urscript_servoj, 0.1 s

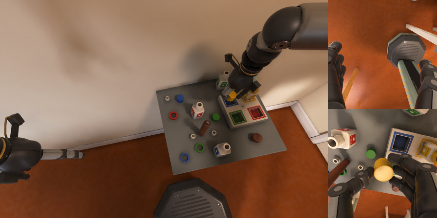R joints 122 36 -127 104 -66 21 -133, 538 -223 171, 1 1 -100, 30 -95 -1, 28, tips 0 -22 144, 23 18 146, 0 24 148, -23 18 146. L joints -10 132 15 123 -65 34 -130, 411 380 277, 0 0 -100, 0 -100 0, 126, tips 0 76 145, 23 -74 147, 0 -74 147, -23 -74 147. Torso joints 692. Base. Camera 295 65 707, 41 -4 -91, -22 -97 -6
servoj([2.1285, 0.6196, -2.2178, 1.8084, -1.1598, 0.3613, -2.3244]) # right
rq_move(198) # right
set_thumb([0.000, -0.022, 0.144]) # right
set_index([0.023, 0.018, 0.146]) # right
set_middle([0.000, 0.024, 0.148]) # right
set_ring([-0.023, 0.018, 0.146]) # right
servoj([-0.1726, 2.2988, 0.2550, 2.1515, -1.1412, 0.5929, -2.2659]) # left
rq_move(0) # left
set_thumb([0.000, 0.076, 0.145]) # left
set_index([0.023, -0.074, 0.147]) # left
set_middle([0.000, -0.074, 0.147]) # left
set_ring([-0.023, -0.074, 0.147]) # left
set_torso([0.692])
set_base([0.000, 0.000, 0.0000])

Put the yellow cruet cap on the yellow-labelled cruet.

servoj([2.1507, 0.6974, -2.2569, 1.7382, -1.2061, 0.3790, -2.5015]) # right
rq_move(227) # right
set_thumb([0.000, -0.016, 0.143]) # right
set_middle([0.000, 0.014, 0.145]) # right
set_base([0.000, 0.000, -0.0001])
